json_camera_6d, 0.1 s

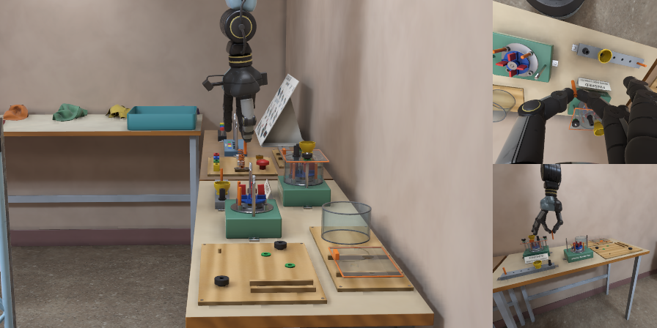R -1 -83 1813, 7 95 31, -21 -29 93, 0, tips 0 -13 175, 30 95 176, 0 11 178, -30 98 176. Camera 484, 0 -98 -20
{"arm": {"position": [-0.001, -0.083, 1.813], "rotation": [-0.974, 0.135, -0.180, -0.213, -0.293, 0.932], "gripper": 0.000, "thumb": [0.000, -0.013, 0.175], "index": [0.030, 0.095, 0.176], "middle": [0.000, 0.011, 0.178], "ring": [-0.030, 0.098, 0.176]}}

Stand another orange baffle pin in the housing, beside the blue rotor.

{"arm": {"position": [0.018, -0.090, 1.755], "rotation": [-0.900, 0.182, -0.396, -0.434, -0.286, 0.855], "gripper": 0.000, "thumb": [0.000, 0.012, 0.161], "index": [0.030, 0.094, 0.177], "middle": [0.000, -0.029, 0.153], "ring": [-0.030, 0.098, 0.176]}}
